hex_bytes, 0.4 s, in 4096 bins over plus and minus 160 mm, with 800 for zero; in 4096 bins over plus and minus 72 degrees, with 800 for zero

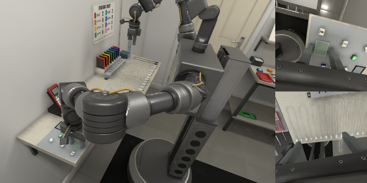R 12 368 992, 0 100 0, 23 0 97, 110. L -185 633 422, 0 100 0, -94 0 33, 42. Base. Camera 645, 8 59 80, 99 -14 0

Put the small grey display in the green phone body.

800800800800800800000800800800800800800B00800800800
